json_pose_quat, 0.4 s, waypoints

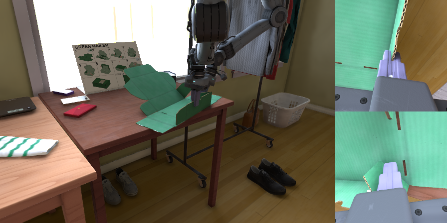R 164 -91 37, 12 34 -93, -5 -94 -34, 0. L 124 64 63, 1 0 -100, -100 6 -1, 3. Base. Camera -309 948 429, 51 -77 -39, -83 -55 1
{"right": {"position": [0.164, -0.091, 0.037], "rotation": [0.173, -0.983, 0.036, -0.056], "gripper": 0.000}, "left": {"position": [0.124, 0.064, 0.063], "rotation": [0.006, -0.687, 0.727, -0.003], "gripper": 0.003}, "base": [0.000, 0.000, 0.000]}

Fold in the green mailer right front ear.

{"right": {"position": [0.138, -0.058, 0.037], "rotation": [0.175, -0.984, 0.032, -0.026]}, "left": {"position": [0.123, 0.064, 0.062], "rotation": [0.001, -0.685, 0.728, -0.003], "gripper": 0.000}}
